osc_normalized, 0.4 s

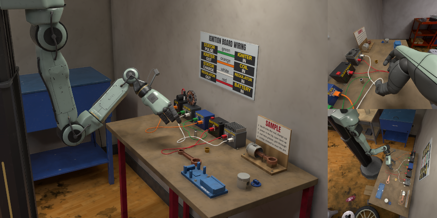R 569 14 114, 60 11 -79, 17 -98 0, 38, tips 19 16 139, 20 95 140, 8 52 90, -13 48 80. Base. Camera 217 -1505 734, 18 92 -35, 98 -19 0

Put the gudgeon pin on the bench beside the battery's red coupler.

done
